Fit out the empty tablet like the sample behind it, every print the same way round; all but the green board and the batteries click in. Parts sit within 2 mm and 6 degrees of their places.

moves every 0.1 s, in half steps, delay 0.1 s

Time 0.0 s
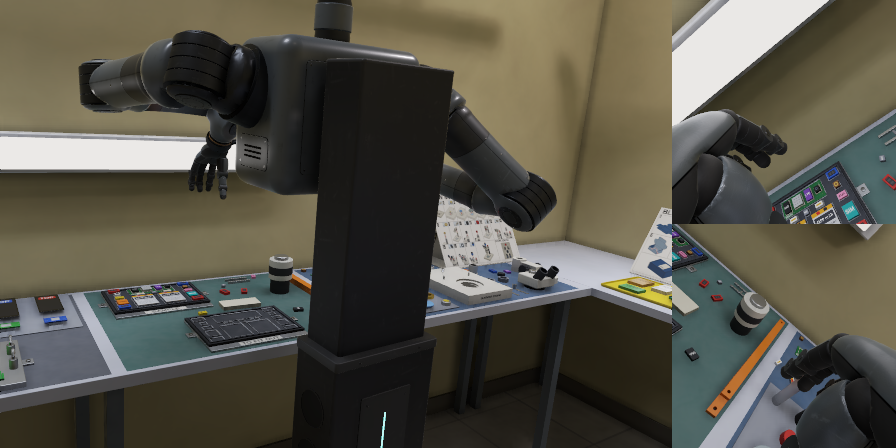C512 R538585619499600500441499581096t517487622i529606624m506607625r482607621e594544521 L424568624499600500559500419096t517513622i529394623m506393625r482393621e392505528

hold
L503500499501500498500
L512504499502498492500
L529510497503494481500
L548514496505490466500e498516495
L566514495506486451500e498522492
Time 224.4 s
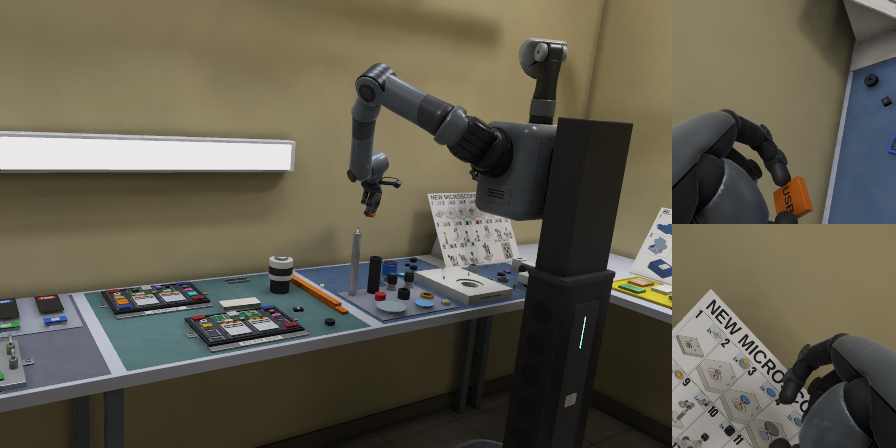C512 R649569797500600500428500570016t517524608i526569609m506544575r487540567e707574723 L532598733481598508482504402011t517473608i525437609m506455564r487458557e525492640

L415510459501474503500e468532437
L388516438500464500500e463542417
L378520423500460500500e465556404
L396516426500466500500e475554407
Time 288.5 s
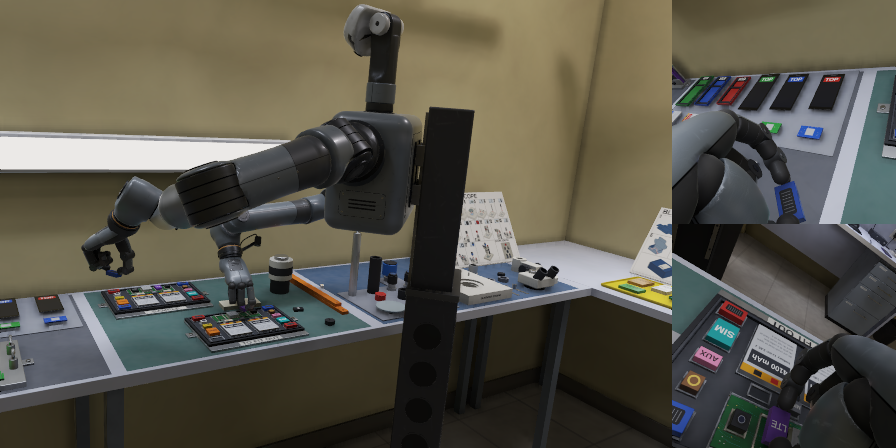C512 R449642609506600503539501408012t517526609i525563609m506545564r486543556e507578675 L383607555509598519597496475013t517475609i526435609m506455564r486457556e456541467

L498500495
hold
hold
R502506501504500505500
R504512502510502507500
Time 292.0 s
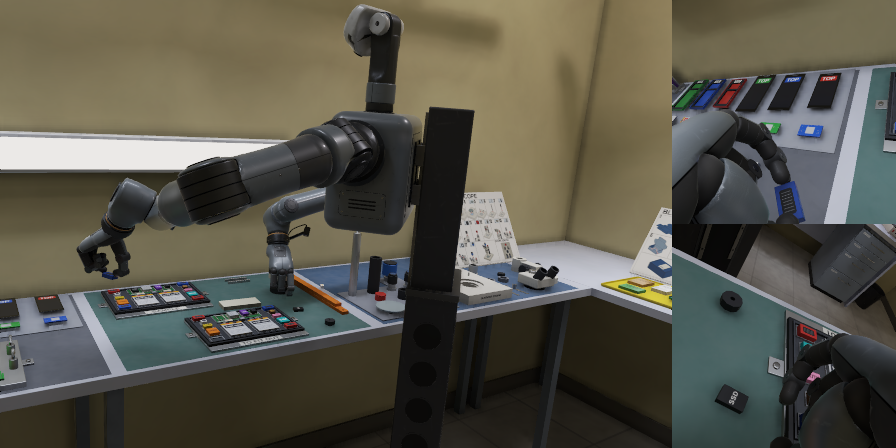C512 R478637640500600507516507401015t517524607i526568609m506544575r487540567e545554694 L383608554509598519596496473013t517475608i526435609m506455564r486457556e456541467

R567482586497512501500
R563488590496514498500
R555496593496514498500
R546508597496514500500
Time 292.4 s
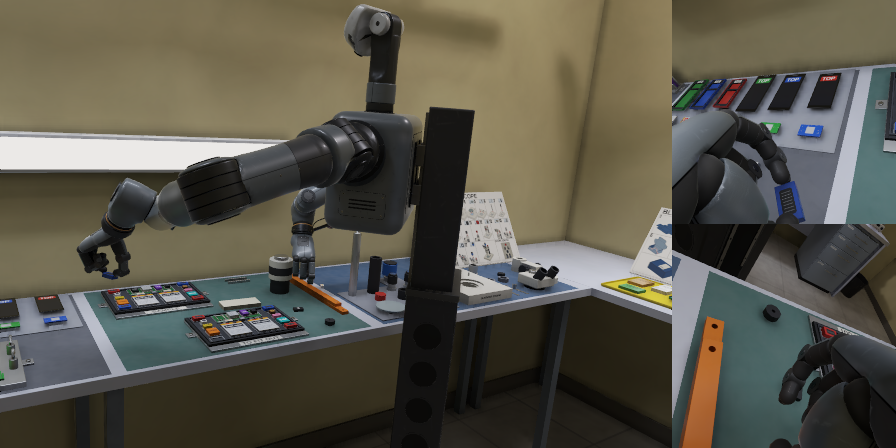C512 R491635659500600504506504400016t517523607i526569609m506544575r487540567e554532697 L383608554509598519596496473013t517475608i526435609m506455564r486457556e456541467

R539522600496514500500
R531528598496512500500
R524528590496510500500
R518524573498508499500
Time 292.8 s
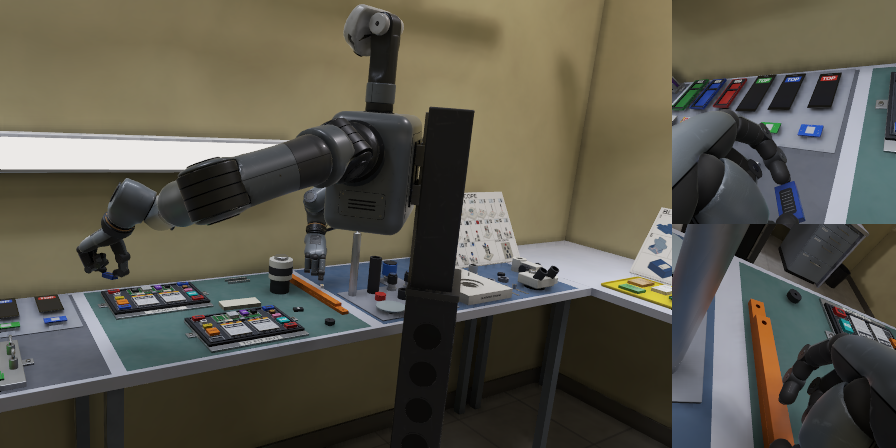C512 R498640680500600500496500400016t517523607i526569609m506544575r487540567e557531696 L383608554509598519596496473013t517475608i526435609m506455564r486457556e456541467

R510516553500506500500
R505510532500504500500
R503504515
hold
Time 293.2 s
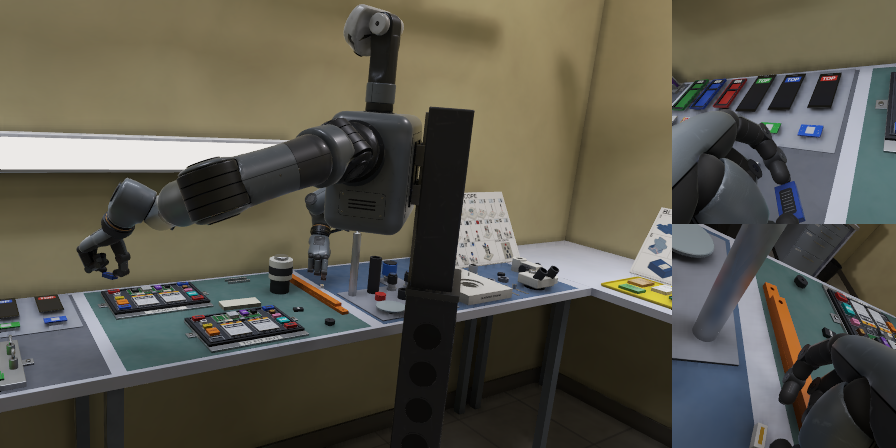C512 R499643688500600500493500400016t517523607i526569609m506544575r487540567e558534695 L383608554509598519596496473013t517475608i526435609m506455564r486457556e456541467

hold
hold
R501514498
R501526498500502500500
R500528500
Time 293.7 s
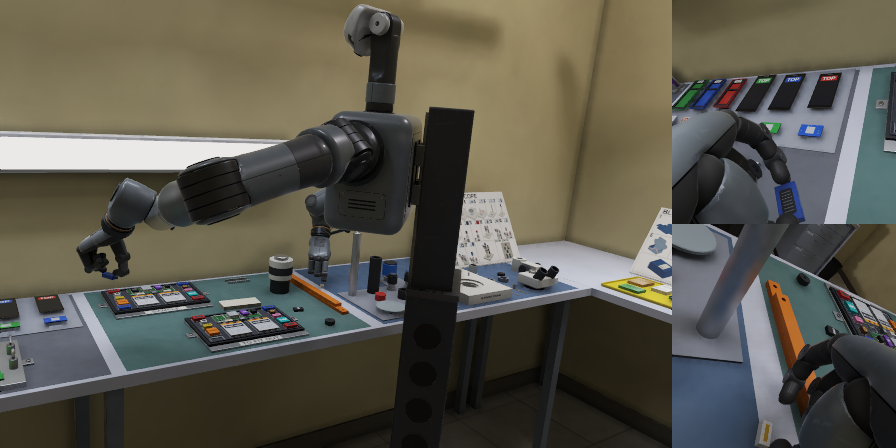C512 R499645688500600500492500400016t517523607i526569609m506544575r487540567e558537695 L383608554509598519596496473013t517475608i526435609m506455564r486457556e456541467

R500524500
R498518499
R500512500
R500506500
